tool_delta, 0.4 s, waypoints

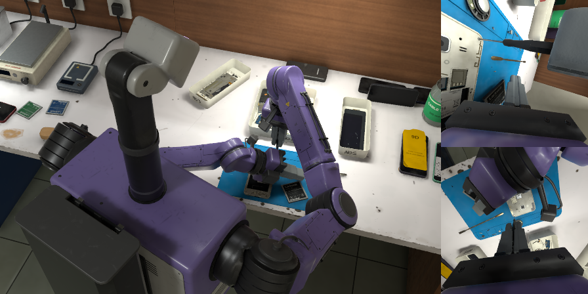R 156 1071 972, 0 100 0, -92 0 39, 7. L 212 1131 901, 88 47 7, 47 -88 -5, 0. Base. Camera 1165, 0 75 66, 100 0 0

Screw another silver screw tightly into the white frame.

R500500494500501485493 L501500501500500500500 B500500500
